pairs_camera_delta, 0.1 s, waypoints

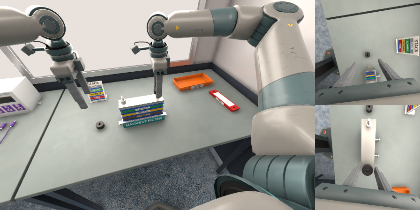R 2 -66 574, 0 73 68, -14 -67 72, 53. L -294 -28 501, 0 73 69, -26 -66 70, 84. Base. Head -26 43. Camera 519, 0 -73 -69

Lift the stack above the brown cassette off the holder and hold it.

R: position x=-1 y=-1 z=+0 rotation rx=+0.4 ry=+27.3 rz=+25.7 | L: position x=+0 y=+1 z=+0 rotation rx=+0.2 ry=-0.2 rz=-0.1 | base forward=+0 left=-1 turn_left=+0.0
